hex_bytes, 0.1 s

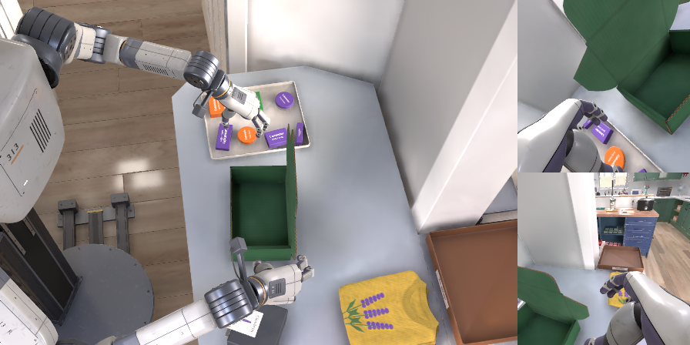R 69 1301 511, -1 79 61, 100 -1 3, 73, tips 15 2 124, 24 89 125, 6 92 125, -10 40 66, -21 39 60. L -14 1457 949, 0 100 0, -98 0 21, 73, tips 15 -2 124, 24 -89 125, 6 -92 125, -10 -40 66, -21 -39 60. Base. Camera 2443, 2 87 49, 100 -2 0

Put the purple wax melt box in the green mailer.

7FC7FF7FB80080080078180083B7FE7FF7E18008007D68008008008008008008007F383C8338017FF7EA7718007D27FE80081880080082A800800800800800800800800800800
